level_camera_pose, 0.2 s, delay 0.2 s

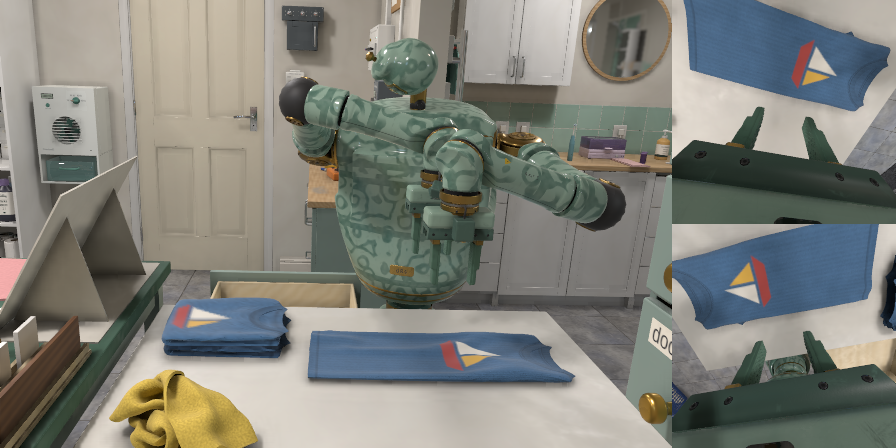R 201 342 1097, -2 100 -1, -100 -2 -7, 53. L 215 347 947, 0 100 1, 100 0 6, 54. Base. Camera 1346, 1 26 96, 100 -3 0
R550586524498600499400498493053 L554587487500600501600500506054 B500500500

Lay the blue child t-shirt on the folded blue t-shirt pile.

R551596524 L554597486
